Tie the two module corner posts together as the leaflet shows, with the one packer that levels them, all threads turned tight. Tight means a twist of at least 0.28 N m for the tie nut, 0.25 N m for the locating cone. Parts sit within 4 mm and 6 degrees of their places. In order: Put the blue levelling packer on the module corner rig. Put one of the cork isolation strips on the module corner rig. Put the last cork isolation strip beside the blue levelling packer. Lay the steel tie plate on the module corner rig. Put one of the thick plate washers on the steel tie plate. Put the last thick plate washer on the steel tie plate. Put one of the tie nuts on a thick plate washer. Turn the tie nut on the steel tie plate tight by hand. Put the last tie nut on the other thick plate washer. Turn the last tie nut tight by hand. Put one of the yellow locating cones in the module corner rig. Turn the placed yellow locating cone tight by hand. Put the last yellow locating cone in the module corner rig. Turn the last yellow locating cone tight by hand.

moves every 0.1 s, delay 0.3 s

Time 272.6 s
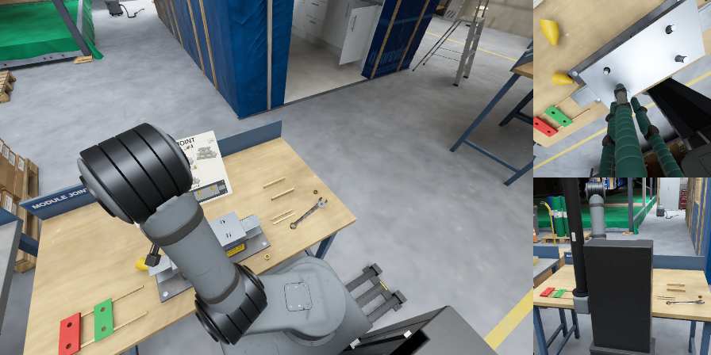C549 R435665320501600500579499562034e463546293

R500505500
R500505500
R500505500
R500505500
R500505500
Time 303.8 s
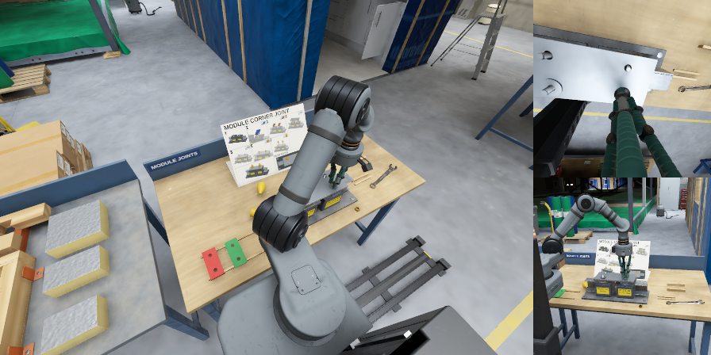C549 R567669390500600500527500596018e537560352

R501500500501553499500
R502500500501553500500
R502500501501553500500
R501500501501553499500
R501500501501553499500
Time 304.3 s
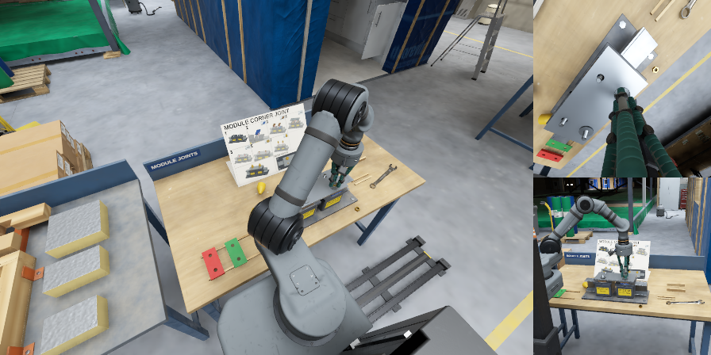C549 R567669390500600499596500528018e536561352

R502500500501553500500
R502500500501553500500
R501500500501553499500e496506498
R501500501500553499500
R501500501501553499500
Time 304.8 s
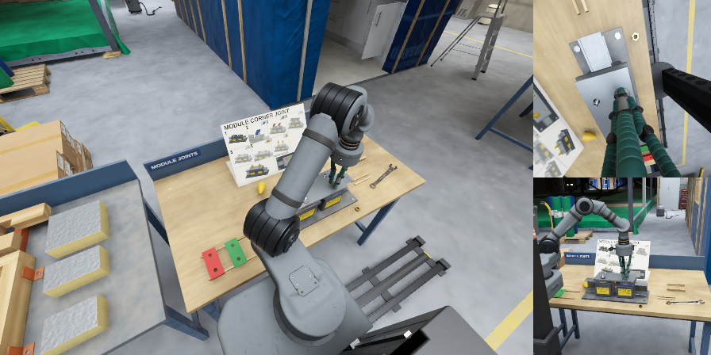C549 R567669390500600499575499433018e535563352

R502500500501553499500
R502500500501553499500
R501500501500553499500
R501500501500553499500
R501500501501553499500
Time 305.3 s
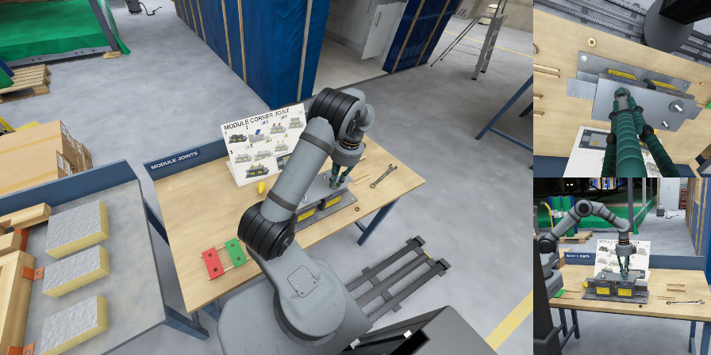C549 R567669390499600499483499402018e534565351

R501500501501553499500
R502500501501553499500
R502500501500553499500
R502500501500553499500e497508499
R501500501501553499500
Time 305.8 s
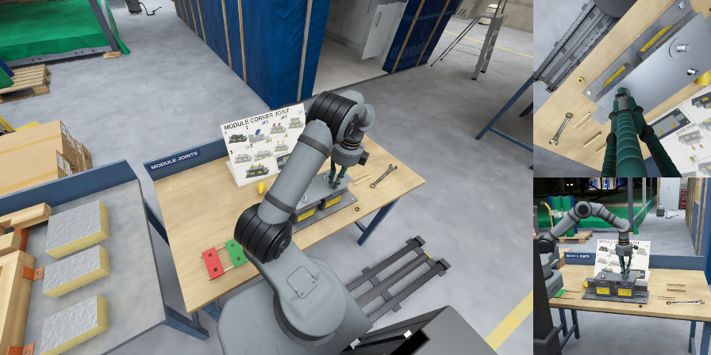C549 R567669390499600499404499472018e533567350

R501500501501549499500
R501500501500530499500
R502500501500511499500
hold
R501500501500499500500
